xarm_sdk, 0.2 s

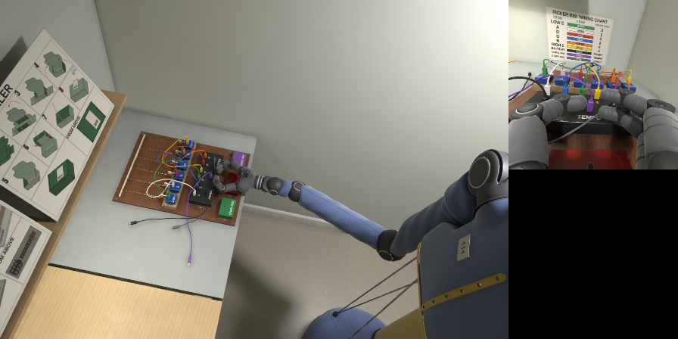R 870 -488 78, 99 -8 -12, -7 -99 8, 19, tips 0 -22 158, 15 20 160, -15 20 160. Base. Camera 726 440 1557, -1 -56 -83, -98 -16 12
arm.set_servo_cartesian([869.8, -487.6, 78.2, 147.7, -81.6, 27.8])
arm.set_gripper_position(106)
arm.move_thumb(0.0, -21.5, 158.4)
arm.move_index(15.2, 19.6, 160.4)
arm.move_middle(-15.2, 20.2, 160.4)
base.move(0.0, 0.0, 0.0)

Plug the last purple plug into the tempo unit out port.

arm.set_servo_cartesian([861.2, -484.1, 94.1, 145.7, -79.3, 30.3])
arm.move_thumb(0.0, -21.7, 158.4)
arm.move_index(15.2, 19.1, 160.5)
arm.move_middle(-15.2, 20.1, 160.4)
base.move(-0.1, 0.0, 0.0)
